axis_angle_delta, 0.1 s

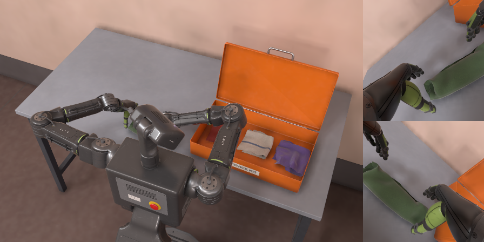R 400 107 72, 0 5 -100, 100 10 0, 90, tips 15 -6 124, 21 99 125, 4 100 125, -13 100 122, -28 100 105. L 416 317 69, -1 -7 -100, -99 12 0, 90, tips 15 6 124, 21 -99 125, 4 -99 125, -12 -100 122, -27 -96 107. Base. Camera -748 -467 1562, 61 27 -74, 39 -92 -2

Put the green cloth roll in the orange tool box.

right position: 0.3 0.0 -1.9; rotation: 0.95 -0.30 0.05 0.3; gripper: 8.9; thumb: 0.0 0.0 0.0; index: 0.0 0.0 0.0; middle: 0.0 0.0 0.0; ring: 0.0 0.0 0.0
left position: 0.3 0.0 -1.8; rotation: 0.33 -0.94 0.04 0.1; thumb: 0.0 0.0 0.0; index: 0.0 0.1 0.0; middle: 0.0 0.0 0.0; ring: 0.0 0.0 0.0; little: -0.1 -0.3 -0.2
base: 0.0 0.0 0.0
